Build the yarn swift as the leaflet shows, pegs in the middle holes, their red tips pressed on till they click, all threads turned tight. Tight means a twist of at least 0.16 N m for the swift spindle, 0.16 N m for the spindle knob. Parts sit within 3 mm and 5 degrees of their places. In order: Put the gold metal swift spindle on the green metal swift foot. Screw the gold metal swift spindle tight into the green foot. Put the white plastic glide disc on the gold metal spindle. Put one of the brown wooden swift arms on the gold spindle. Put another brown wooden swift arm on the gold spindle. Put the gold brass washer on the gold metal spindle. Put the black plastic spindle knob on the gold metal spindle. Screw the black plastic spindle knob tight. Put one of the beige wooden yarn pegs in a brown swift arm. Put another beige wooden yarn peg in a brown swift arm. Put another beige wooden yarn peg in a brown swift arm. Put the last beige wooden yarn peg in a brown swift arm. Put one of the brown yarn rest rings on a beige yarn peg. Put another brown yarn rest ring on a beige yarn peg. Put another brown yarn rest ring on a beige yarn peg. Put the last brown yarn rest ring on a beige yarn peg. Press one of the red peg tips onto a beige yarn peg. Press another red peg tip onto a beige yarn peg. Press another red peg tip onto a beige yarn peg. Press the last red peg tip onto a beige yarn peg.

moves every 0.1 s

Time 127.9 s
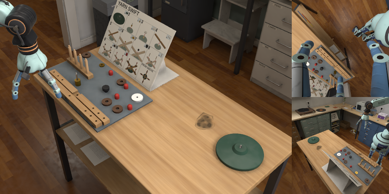C541 R410684481500600500411500546142t500418647i571541647m429541647e325603483

hold
R500496500
R501489501e500489499
R501481501501500500500e501478499
R501478503e500472498
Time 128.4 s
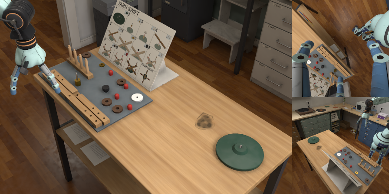C541 R410677481501600501411500546142t500418647i571541647m429541647e325598483

R501481502e501474498
R500486499499500500500e501480498
R498495497e500490499
hold
hold
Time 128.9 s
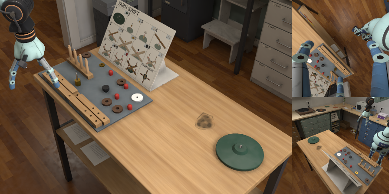C541 R410673481500600500411500546142t500418647i571541647m429541647e325590482

R499499499500500500500
R501499501
hold
B501499500
B502496499
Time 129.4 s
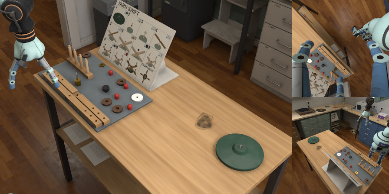C541 R410673481500600500411500546142t500418647i571541647m429541647e326590482

B503492499
B505489498
B506486497
B508483497
R500500500 B509480497
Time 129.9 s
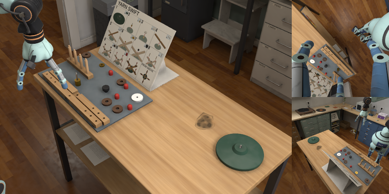C541 R417673479501600500412500547142t500418647i571541647m429541647e333590482

B510477496
B511475495
B512473495
B513470495
B514468494
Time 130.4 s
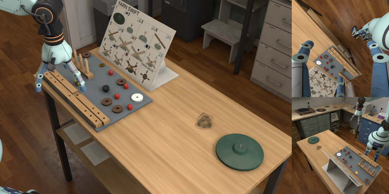C541 R434673476501600500413500549142t500418647i571541647m429541647e348590480

B515466494
B516465494
B516464494
B516462493
B516462493
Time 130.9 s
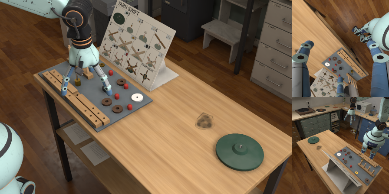C541 R456673471501600500414500551142t500418647i571541647m429541647e369590477

B517461493
B518461493
B518461493
B517461493
B516462493
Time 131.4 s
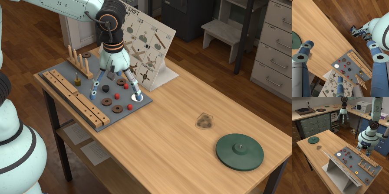C541 R480673465500600500415500553142t500418647i571541647m429541647e393590474

B516463493
B516464494
B515466494
B515467494
B514469494
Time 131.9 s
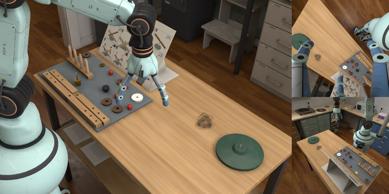C541 R500673460500600500417500555142t500418647i571541647m429541647e414590470

B513471495
B512473495
B510476496
B509478496
B508481497
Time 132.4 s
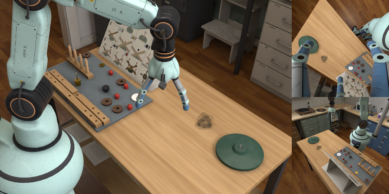C541 R514673455500600500417500556142t500418647i571541647m429541647e429590467

B507484497
B506487498
B505490498
B503494499
hold
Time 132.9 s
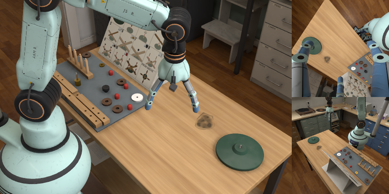C541 R521673453500600500418500557142t500418647i571541647m429541647e436590466

hold
hold
hold
hold
R498501504t500507500i494497500m506497500
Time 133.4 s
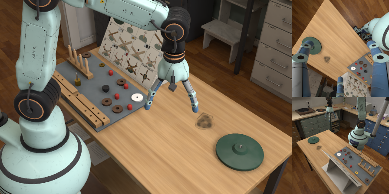C541 R520673453500600500418500557142t500418647i571541647m429541647e436590466

R495503510500501500500t500512500i490494500m510494500
R491506519500502500500t500511500i490494500m510494500
R487508527500503500500t500509499i491495499m509495499
R482511535500503500500t500506500i491495500m509495500
R477513542500504500500t500505500i490495500m510495500
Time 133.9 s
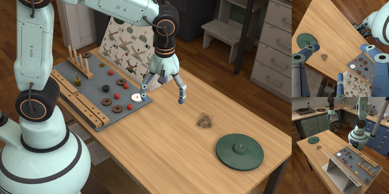C541 R513678468501600500421501561111t500434647i555532647m445532647e431589468

R475514545500506500500t500505500i490494500m510494500
R474513545501506500500t500507500i490494500m510494500
R474514544501507500500t500508500i490494500m510494500
R473514544501507501500t500508500i490494500m510494500
R472514544501508501500t500508500i490494500m510494500
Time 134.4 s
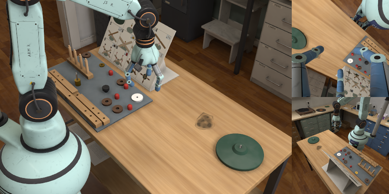C541 R498685492500600499429501570081t500445647i539523647m461523647e422588470

R471515543501508500500t500509500i490494500m510494500
R470515542501508500500t500509500i489494500m511494500
R469514542501508500500t500511500i490494500m510494500
R469514542501508501500t500512500i495497500m505497500
R468515541501508501500t500512500i496498500m504498500
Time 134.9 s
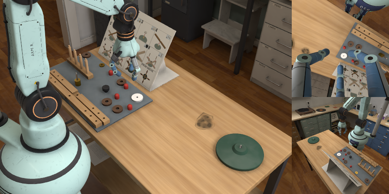C541 R481693515501600499440501580050t500462647i527515647m473515647e420588470

R468515540501507501500t500506500
R467514540501507501500t500507498i488493496m512493496
R466515540501508500500t500505500i499500500m501500500
R465515539501508500500t500509498i492495497m508495497
R464515538501508501500t500501501i505503502m495503502
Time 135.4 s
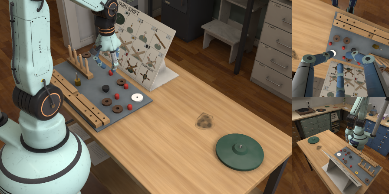C541 R462701536501600499453502588031t500473646i519511645m481511645e423589476

R464514537501508501500
R463515536501508501500
R462515536501508501500
R462514536501508501500
R461515535501508501500
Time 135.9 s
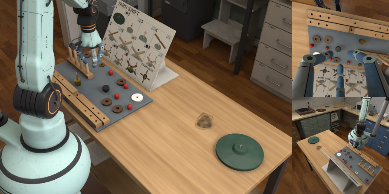C541 R443709554501600499465501594041t500471647i525514647m475514647e424592489

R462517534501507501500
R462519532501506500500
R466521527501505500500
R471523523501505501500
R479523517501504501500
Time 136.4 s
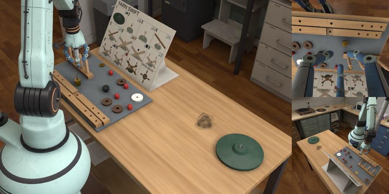C541 R423721570501600499477501597041t500471647i525514647m475514647e421598506

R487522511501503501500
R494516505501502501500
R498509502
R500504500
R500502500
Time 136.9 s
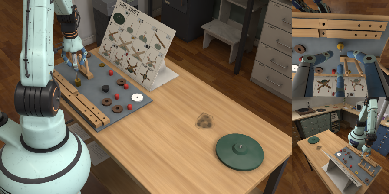C541 R420727573500600500479500598041t500471647i525514647m475514647e420602512

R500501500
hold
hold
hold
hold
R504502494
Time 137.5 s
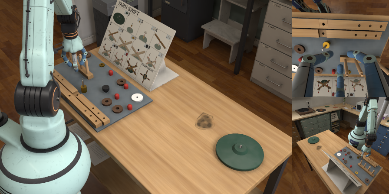C541 R420727572500600500479500598041t500471647i525514647m475514647e420602512

R509504486
R514505477
R517505473
R514505478
R509503486
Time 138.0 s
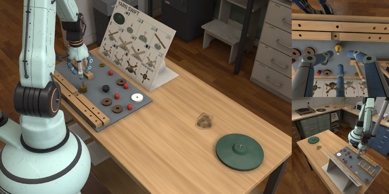C541 R428730561500600501479499598041t500471647i525514647m475514647e423599507

R504502493
hold
hold
hold
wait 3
R500505500
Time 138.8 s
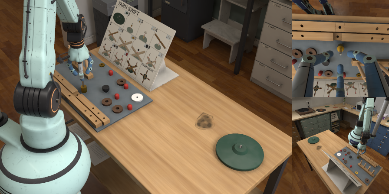C541 R428730560500600500479500598041t500471647i525514647m475514647e423599507

R500512500
R501523501
R500531501
R500532500
R500527499
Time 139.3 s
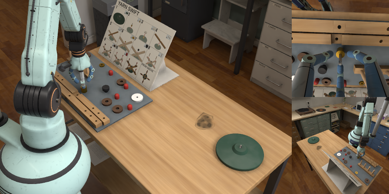C541 R428743560500600500479500598041t500471647i525514647m475514647e425605517

R500519499
R500511500
R500505500
hold
hold
Rt500506500i494496500m506496500
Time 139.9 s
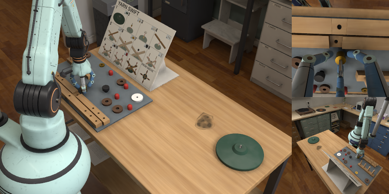C541 R428749560500600500479500598041t500471647i525514647m475514647e426609521

Rt500512500i489493500m511493500
Rt500512500
Rt500505498i493496497m507496497
Rt500507496i488493493m511494493
Rt500513493i482490489m518490489
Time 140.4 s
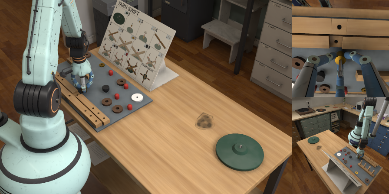C541 R428749560500600500479500598023t500480646i517509647m483509647e426609521

Ri482490490
R500501500
R500502500
hold
hold
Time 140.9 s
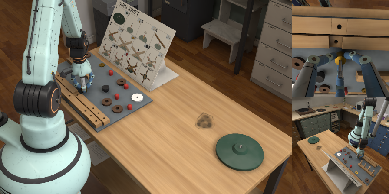C541 R428749560500600500479500598022t500481646i517509646m483509646e426609521

R500494500
R502485499
R510476494
R521472488500499500500
R536475480500496500500
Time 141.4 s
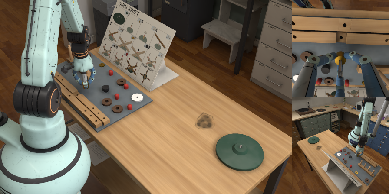C541 R433740558500600500478499598022t500481646i517509646m483509646e427603513

R549482473500495500500
R555489469500493500500
R556494468500491500500
R557496467499490499500
R557496468499489499500
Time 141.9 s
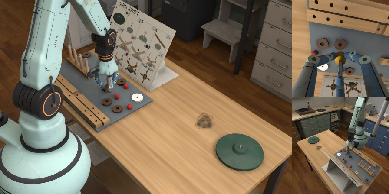C541 R462734541499600501464499593022t500481646i517509646m483509646e438599500

R557496468499487499500
R557496468500487499500
R557497468500487499500
R557497468499487499500
R557497468499487499500
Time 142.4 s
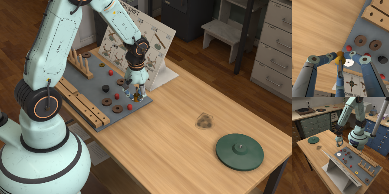C541 R493732524499600501443498582022t500481646i517509646m483509646e451601493

R557497468499487499500
R557497468499487499500
R558497468499487499500
R558497468500487499500
R558497468500486499500
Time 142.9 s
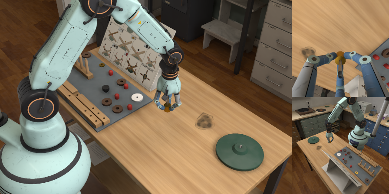C541 R524730506499600501425499566022t500481646i517509646m483509646e466607486

R558497467499486499500
R558497468499487499500
R558497468500487499500
R558497467500487499500
R557497468500488499500
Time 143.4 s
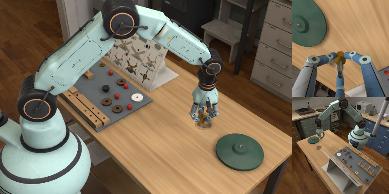C541 R556728489499600500411499545022t500481646i517509646m483509646e484620478

R556498469500488499500
R555502469500489499500
R552506471500491499500
R542513476500493499500
R529518484500495498500
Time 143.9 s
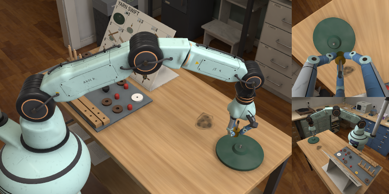C541 R584730473499600500404499527022t500481646i517509646m483509646e501646469

R516517492500497498500
R506511497500498499500
R502506499
R501503500
hold
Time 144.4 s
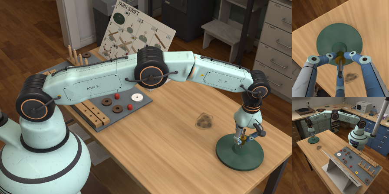C541 R589736470500600501403500524022t500481646i517509646m483509646e504655467

hold
Rt500513494m517492491
hold
hold
R501503501499500499500
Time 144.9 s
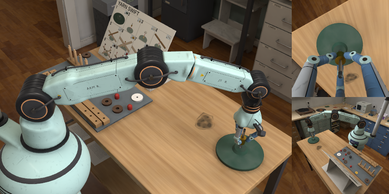C541 R589736470500600500403500524022t500481646i517509646m483509646e504655467

R501507501
R501509501
R500509500499500500500
R500507500
R500505500
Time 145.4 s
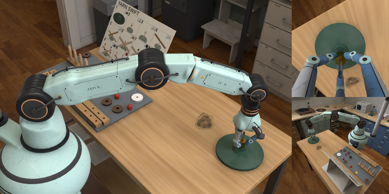C541 R589741471501600499403501524022t500481646i517509646m483509646e504657468

hold
hold
hold
R500500500500503500500
R500501500500507500500
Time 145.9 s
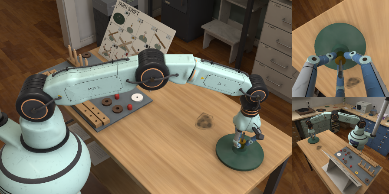C541 R589742471501600499404501527022t500481646i517509646m484509646e505657468

R500502500500517500500
R500502500500529500500
R500501500500542500500
R499500500500551500500
R499500500500555500500
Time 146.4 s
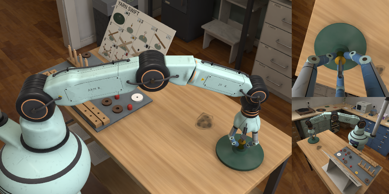C541 R589742471500600499445501583022t500481646i517509646m484509646e505659468

R500500500500556500500
R500500500499556500500
R499500500499556500500
R500500500500557500500
R500500500500556500500
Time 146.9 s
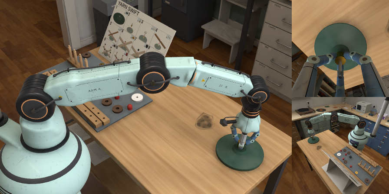C541 R589742471499600499547501589022t500481646i517509646m484510646e505660468

R499500500500556500500
R499500500500556500500
R500500500500556500500
R500500500500556500500i482492490m516490491
R499500500500556500500
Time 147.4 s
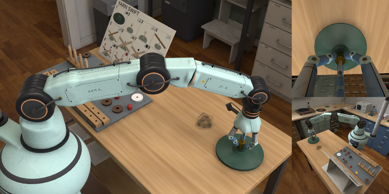C541 R589742471499600501600501503022t500481646i517509646m484509646e505661467

R499500500500555500500
R500500500500556500500
R500500500500556500500
R500500500500556500500
R500500500499556500500
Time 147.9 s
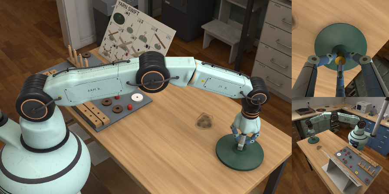C541 R589742471500600502551501414022t500481646i517509646m483509646e505659467

R499500500499556500500
R499500500500556500500
R500500500500556500500
R500500500500556500500
R499500500500556500500
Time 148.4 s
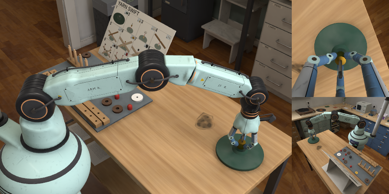C541 R589742471501600501450502413022t500481646i517509646m484509646e505658467

R499500500499556500500
R500500500499556500500
R499500500500552500500
R499500500500532500500
R500500500500512500500
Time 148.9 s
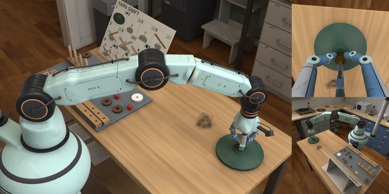C541 R589743471501600500403501477022t500481646i517509646m483509646e505657468

hold
hold
R499500500500499500500t500510495i486494493m512493494
R499500500500496500500t500503498i495498498m504497498
R500500500500489500500t500499500i501501500m499501500
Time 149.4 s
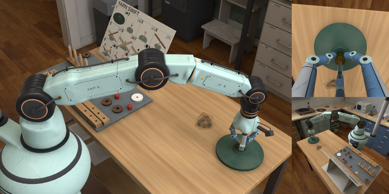C541 R589743471502600500403501475023t500480646i517509646m483509646e504657468

R500500500500479500500t500497500i503502500m498502500
R500500500500463500500t500497500i503501500m497503500
R500500500500449501500m498502500
R500500500500444501500i502501500m498502500
R500500500500443501500t500499500m498501500
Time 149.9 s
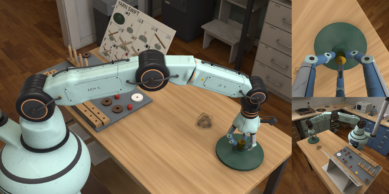C541 R589742471501600500445500416030t500476646i520511646m480511646e505658467

R500500500500442501500
R500501500500442500500i501501500
R500501500500442500500
R500500500500443500500
R500500500500443500500
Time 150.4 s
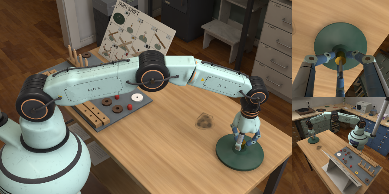C541 R589743471500600500549500413033t500476646i522512646m478512646e505659468

R500500500501442500500
R500500500501442501500t500499500
R500500500500442500500
R500500500500443500500
R500499500500442500500
